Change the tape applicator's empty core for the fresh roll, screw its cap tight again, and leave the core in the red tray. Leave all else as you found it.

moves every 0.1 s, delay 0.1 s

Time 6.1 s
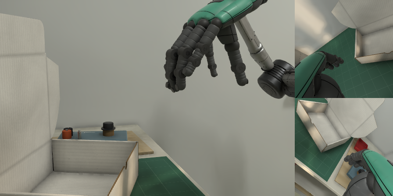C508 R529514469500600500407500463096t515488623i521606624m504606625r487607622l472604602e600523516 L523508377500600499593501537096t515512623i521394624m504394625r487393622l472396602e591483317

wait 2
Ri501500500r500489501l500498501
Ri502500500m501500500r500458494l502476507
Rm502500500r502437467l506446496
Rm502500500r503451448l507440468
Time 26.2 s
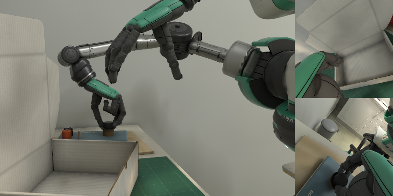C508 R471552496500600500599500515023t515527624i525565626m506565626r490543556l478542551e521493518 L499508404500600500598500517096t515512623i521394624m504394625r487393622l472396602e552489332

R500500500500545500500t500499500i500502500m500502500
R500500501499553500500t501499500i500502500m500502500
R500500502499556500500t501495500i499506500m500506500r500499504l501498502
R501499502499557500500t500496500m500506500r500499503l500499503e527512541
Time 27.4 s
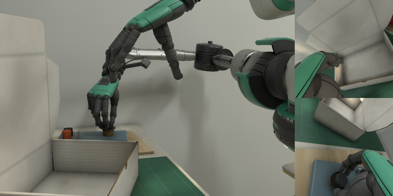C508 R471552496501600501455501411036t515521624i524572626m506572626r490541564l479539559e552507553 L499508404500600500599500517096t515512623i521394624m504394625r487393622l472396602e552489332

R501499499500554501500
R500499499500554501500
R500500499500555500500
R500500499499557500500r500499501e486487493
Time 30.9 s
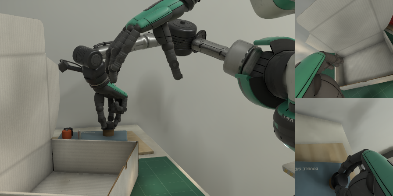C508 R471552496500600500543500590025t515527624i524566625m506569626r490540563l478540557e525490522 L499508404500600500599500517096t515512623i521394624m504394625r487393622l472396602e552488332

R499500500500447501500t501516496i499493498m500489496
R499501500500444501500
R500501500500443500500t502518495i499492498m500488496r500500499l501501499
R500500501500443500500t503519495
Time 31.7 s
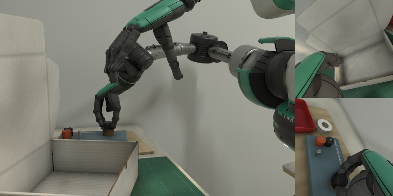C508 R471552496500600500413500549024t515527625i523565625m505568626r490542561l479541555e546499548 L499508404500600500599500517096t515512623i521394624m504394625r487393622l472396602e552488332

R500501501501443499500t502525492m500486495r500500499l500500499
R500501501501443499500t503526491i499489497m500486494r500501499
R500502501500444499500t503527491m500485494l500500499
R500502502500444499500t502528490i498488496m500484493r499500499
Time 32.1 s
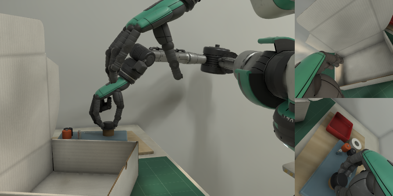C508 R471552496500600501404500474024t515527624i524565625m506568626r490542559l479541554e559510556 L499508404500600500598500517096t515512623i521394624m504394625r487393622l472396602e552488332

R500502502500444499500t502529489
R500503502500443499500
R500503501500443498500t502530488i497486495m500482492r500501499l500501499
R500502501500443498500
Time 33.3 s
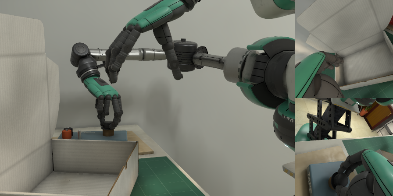C508 R470552496499600496586499448023t514529624i525564625m506569627r490542557l479541552e527505533 L499508404500600500599500517096t515512623i521394624m504394625r487393622l472396602e552488332

R500501499501446499500t505537483m499477489r500501499l500500499
R500500500501456500500
R500500500501469500500
R500500500500484500500
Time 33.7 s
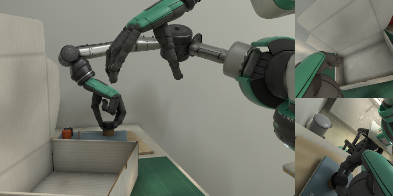C508 R470552496502600496599499517023t514529624i525564625m506569626r490543556l478541551e521494518 L499508404500600500599500517096t515512623i521394624m504394625r487393622l472396602e552488332

R500500500500494500500
hold
R500500499501500500500
hold
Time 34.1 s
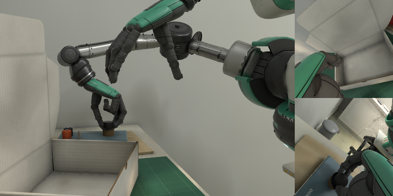C508 R470552497502600496598498522023t514529624i525564625m506569626r490543556l478541551e521493517 L499508404500600500599500517096t515512623i521394624m504394625r487393622l472396602e552488332

hold
R501498500501503502500t505532487i497485495m500480491
R501496499503508503500t502514496i499494498m500491497
R501496499503520503500t500499500i500501500m500501500
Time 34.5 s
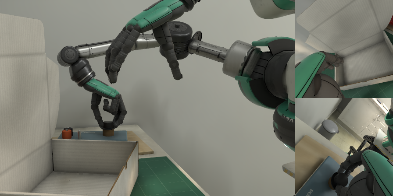C508 R470552497501600498598499519023t514528624i525564625m506569627r490543556l478541551e521493517 L499508404500600500599500517096t515512623i521394624m504394625r487393622l472396602e552488332

R501496500501533502500i500501500
R501497501500546501500t500499500i500501500m500502500
R501499501499553500500t501499500i500501500m500503500e512513529
R500500501499556500500t501496500i500504500m500505500e518516537
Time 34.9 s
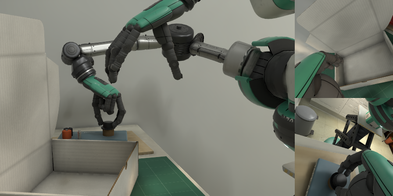C508 R470551496499600501596501471028t513526624i525567625m506571627r490543556l478541551e523494522 L499508404500600500599500517096t515512623i521394624m504394625r487393622l472396602e552488332

R500500501499557500500t501494500i499506500m500503499r500499502l500499501
R500499501499557500500t501496500i499504500m500500499r500498506l500498505
R501499501499557500500t501499500r500499504l500499504e539515543
R501499501499557501500r500499506l501499506
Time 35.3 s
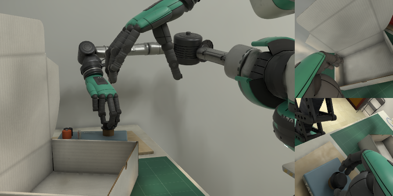C508 R470551497500600500548500412037t514521624i524572625m506573626r490541560l478540554e532499536 L499508404500600500599500517096t515512623i521394624m504394625r487393622l472396602e552488332

R501500501499557501500r500499505
R500499500499557501500r500498503l501499504
R501499500499557501500r500500502l500500502
R501499499500556501500i499500500r500500501l500500501
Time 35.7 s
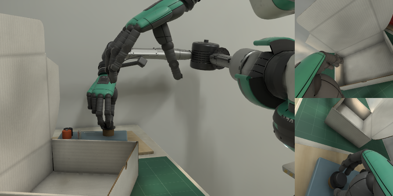C508 R471551497500600500463500407036t515521624i524572625m506573626r490540565l479539559e552507553 L499508404500600500599500517096t515512623i521394624m504394625r487393622l472396602e552489332

R500499499500555501500
R500499499499554501500m500499500
R500499499499554501500
R500500499499555500500e498495499
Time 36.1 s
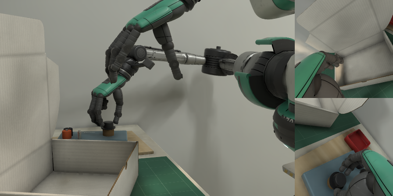C508 R471551496500600500414500448036t515521624i523572625m506572626r490540566l479539560e560511556 L499508404500600500598500517096t515512623i521394624m504394625r487393622l472396602e552489332

R500500499500557500500
R500500499500557500500e475476488 Le501500500
R500501499500557500500
R499500500500558500500
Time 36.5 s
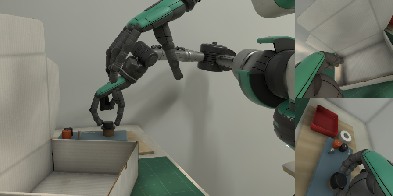C508 R471551496500600499402500522036t515521624i523572625m506572626r490540566l479539560e556507554 L499508404500600500599500517096t515512623i521394624m504394625r487393622l472396602e552488332

R499500500500558499500e457468467
R500501500500557499500
R501501500501557499500e460475459
R501502499500558498500
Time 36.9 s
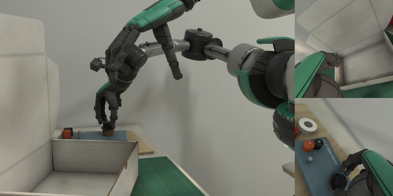C508 R470551497498600499455500589036t515521624i523572625m506572626r490540566l479539560e537494540 L499508404500600500599500517096t515512623i521394624m504394625r487393622l472396602e552488332

R500501499500558498500e468489461
R501501499500557498500
R501501500500556499500e478494467
R501501500500549499500
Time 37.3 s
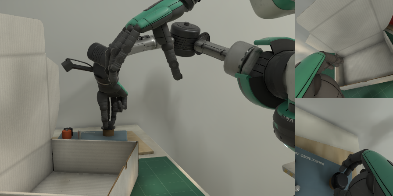C508 R470552496499600500531501595036t515521624i523572625m506572626r490540566l479539560e526491526 L499508404500600500598500517096t515512623i521394624m504394625r487393622l472396602e552488332

R500499500500538500500e490497482
R500500500500523500500
hold
hold
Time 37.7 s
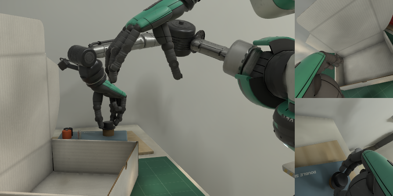C508 R470552496499600500564500577036t515521624i523572625m506572626r490540566l479539560e523491521 L499508404500600500599500517096t515512623i521394624m504394625r487393622l472396602e552488332

R501499500
hold
R500499500500499500500t500505500i500496500m500495500
R500499500500497500500t500510500i500491500m500489500
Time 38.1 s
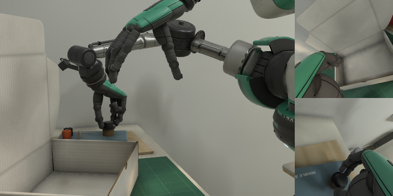C508 R471552496499600500563500577035t515522624i523572625m506572626r490540566l479539560e523491521 L499508404500600500599500517096t515512623i521394624m504394625r487393622l472396602e552488332

R501499500500495500500t500503499i500499500m500498499
R501499500500494500500t501513497i500495499m500494498r500500499l500500499
R500500500500489500500t503526491i499489496m500489494r500500497l501500497
R500500500500479500500t504535485i498483494m500483492
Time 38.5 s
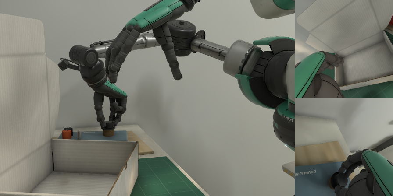C508 R471552496499600500558500582023t515528624i524567625m506566625r490540565l478539559e524491521 L499508404500600500598500517096t515512623i521394624m504394625r487393622l472396602e552488332

R501500501500467500500r500500497l501501497
R500499501500455500500t503534485i497483495m499483493r500500497
R500499501500447500500l500500498
R500499501500444501500r500500497l500500498
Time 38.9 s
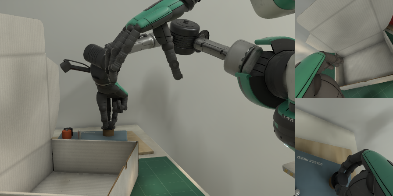C508 R471552496500600500512500599021t516530624i523566625m505565625r490540561l479540555e527490526 L499508404500600500599500517096t515512623i521394624m504394625r487393622l472396602e552488332

R500500501500443501500
R500500501501443501500r500501497l500501498
R500500501501443500500
R500501502501444500500
